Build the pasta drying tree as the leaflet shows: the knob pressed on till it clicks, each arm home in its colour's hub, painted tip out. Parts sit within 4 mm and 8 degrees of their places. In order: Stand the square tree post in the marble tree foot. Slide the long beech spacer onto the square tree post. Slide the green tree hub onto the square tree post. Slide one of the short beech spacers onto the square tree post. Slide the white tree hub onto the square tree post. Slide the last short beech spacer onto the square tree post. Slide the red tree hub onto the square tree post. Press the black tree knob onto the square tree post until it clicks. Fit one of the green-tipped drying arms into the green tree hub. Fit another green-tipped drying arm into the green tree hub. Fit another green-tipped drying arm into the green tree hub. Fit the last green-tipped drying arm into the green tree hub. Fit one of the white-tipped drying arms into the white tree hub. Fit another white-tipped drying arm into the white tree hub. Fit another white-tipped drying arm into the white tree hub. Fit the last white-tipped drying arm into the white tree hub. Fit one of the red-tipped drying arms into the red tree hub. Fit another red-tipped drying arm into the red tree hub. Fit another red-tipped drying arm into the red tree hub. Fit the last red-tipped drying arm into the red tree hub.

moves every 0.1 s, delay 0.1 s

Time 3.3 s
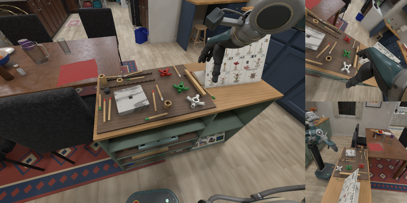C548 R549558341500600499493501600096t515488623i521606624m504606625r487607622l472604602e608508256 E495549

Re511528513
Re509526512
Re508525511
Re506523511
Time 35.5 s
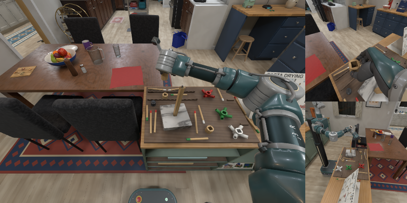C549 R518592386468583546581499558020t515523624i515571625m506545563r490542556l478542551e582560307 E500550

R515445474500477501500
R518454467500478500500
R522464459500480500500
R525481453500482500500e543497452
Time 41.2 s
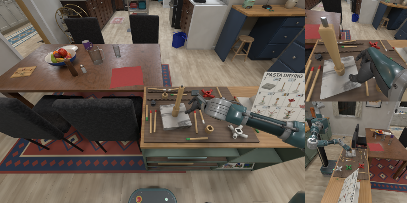C549 R552629350461591517545502589037t515511624i515582626m506543574r490540566l478539559e618565263 E500550

R550506510477494485500e496490513
R549507511476489492500e495494514
R549507510477485499500
R549507508482482509500
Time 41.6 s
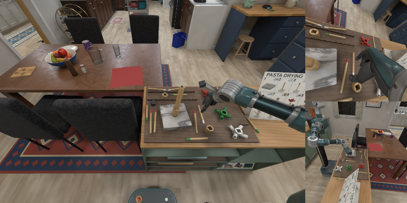C549 R573631353480597486539521590037t515511624i515582626m506543574r490540566l478539559e617561267 E500550

R549507507491480515500
R550506507502480519500
R551506506510481519500
R552506506517485516500
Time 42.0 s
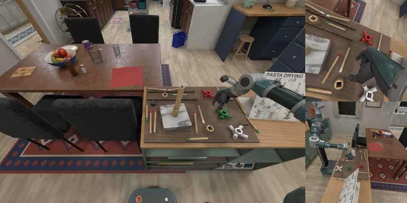C549 R593634355470589465509539592037t515511624i515582626m506543574r490540566l478539559e616563269 E500550

R552508505521488513500
R552510505522491509500
R548514504520493506500
R528521502514496503500
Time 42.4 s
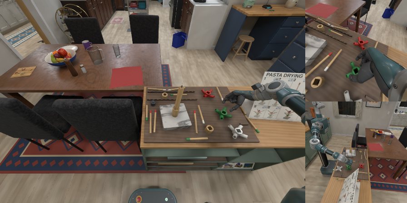C549 R613637359457588481486514598037t515511624i515582626m506543574r490540566l478539559e614570269 E500550

R507525499507498501500
R496518498
hold
hold
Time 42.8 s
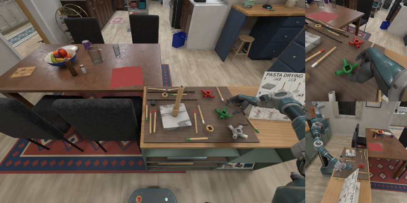C549 R620646360454589491482501598037t515511624i515582626m506543574r490540566l478539559e610578273 E500550

hold
R498499498501500500500
R497500498
R489508497
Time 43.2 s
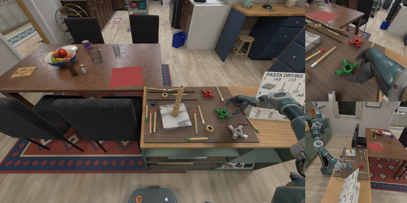C549 R620646360455589491482500598037t515511624i515582626m506543574r490540566l478539559e610578273 E500550

R481518496e500505497
R481524495
R489521496
R494513498
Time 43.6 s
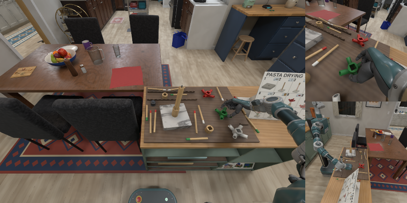C549 R614653359455589492482500598037t515511624i515582626m506543574r490540566l478539559e611579271 E500550

R497505498
hold
hold
hold
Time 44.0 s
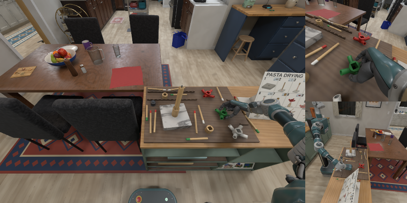C549 R614656359454589492482500598037t515511624i515582626m506543574r490540566l478539559e610581271 E500550

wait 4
Rt500505500i500496500
hold
Ri500495500
Rt500504500i500495500
Rt500504500i500494500
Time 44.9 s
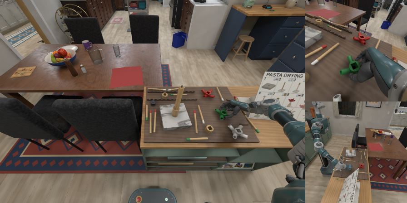C549 R614656359454589492482500598031t515515624i515578626m506543574r490540566l478539559e610581271 E500550

Rt500504500i500494500
Rt500504500i500494500
Rt500504500i500494500
Rt500505499i500493498
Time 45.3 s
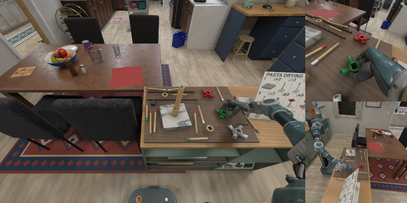C549 R614656359454589492482500598024t515519625i515572626m506543574r490540566l478539559e610581271 E500550

Rt502520495i503479494m500500498r500500498l501500498
Rt503534489i505467487m500500497r500500497
Rt504540485i506464484m500500497l501500497
Ri504463483m500500497r500500497
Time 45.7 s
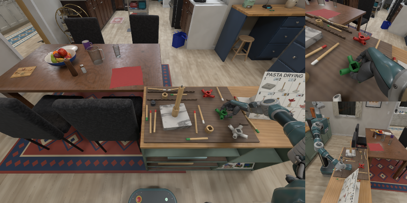C549 R614656359454589492482500598021t515521624i517569625m506543573r490540564l479539558e609581271 E500550

Rt506536487i500464484m500500497r500500497l501500498
Rt506528492i501471490m500500497l500500498
Rt505520495i501480494m500500497r500500497l500500498
Rt504518496i501482495m500500497l500500498
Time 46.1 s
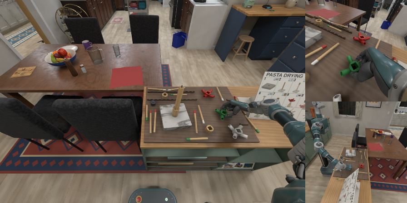C549 R614656359454589492482500598020t514521624i516569625m506543569r490540561l479539555e610581271 E500550

R498497499m500500497r500501497l500501498
R498486499t500519495i503480494m500500497l500501498
R496471500501499499500t500521495m500500497l500501498
R486456505501497500500i504479494m500501498r499501499
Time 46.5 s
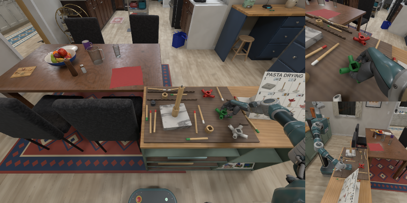C549 R613655359455589491482500598021t517521624i514570625m507543565r490541558l479540553e610581271 E500550

R473448511500494500500t500522495r499501499l500501499
R462447517500491500500t501525493i504476492m500501499
R456449521500489500500t502528491i504472490r500501499e496482518
R452453522500488501500t502532490i504469488
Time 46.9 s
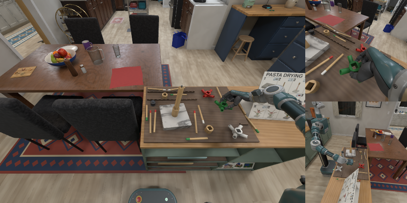C549 R605636363456589489475500597021t516521624i516570625m507544563r490542557l478541551e614573269 E500550

R451453523500487501500t503536488i505466486r500501499
R451455519500486500500t504538485i505462483
R450454516500485500500
R448455508500485500500t505538485
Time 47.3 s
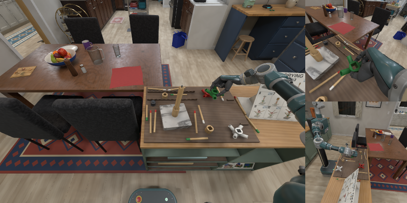C549 R587617372458589481458500591021t515521624i517569625m507545563r490543556l478541551e610567278 E500550

R446455501500485501500e487485521
R445457490500485501500
R445458481500485500500
R446461473500486500500
